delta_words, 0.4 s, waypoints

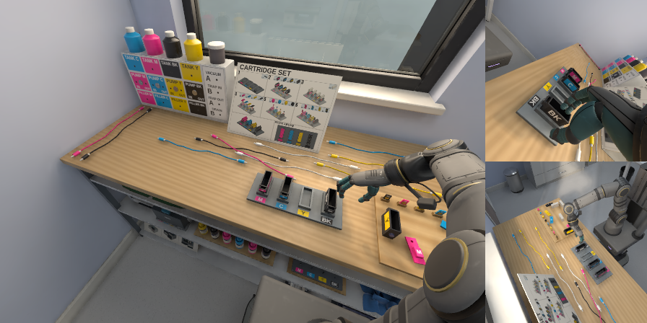R 311 457 306, 0 100 2, -91 -1 40, 37, tips 12 14 105, 20 64 105, 6 64 105. Base. Camera 552, 0 72 70, 100 0 0

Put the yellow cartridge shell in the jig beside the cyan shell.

R right 109 down 11 near 48 tipnear 1 cw 1t500500500i500500500m500501500 B500500500
